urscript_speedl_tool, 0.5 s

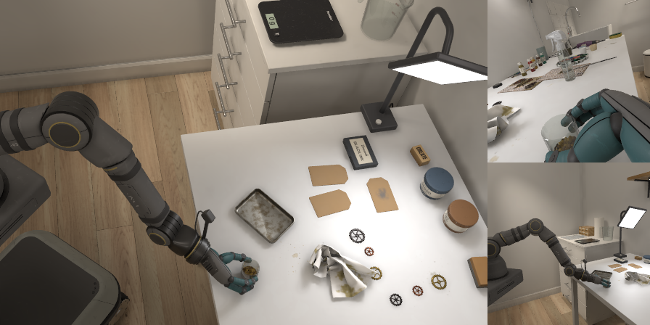R 123 1115 438, 86 47 21, 24 0 -97, 35, tips 13 15 104, 18 61 105, 4 63 105. Camera 1147, 8 83 54, 100 -10 0

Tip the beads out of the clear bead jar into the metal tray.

speedl(in_tool([0.012, -0.003, -0.005, -0.01, -0.02, -0.01]), a=5)
rq_move(199)
set_thumb([0.000, 0.011, -0.005])
set_index([-0.002, -0.009, -0.004])
set_middle([0.000, -0.007, -0.003])
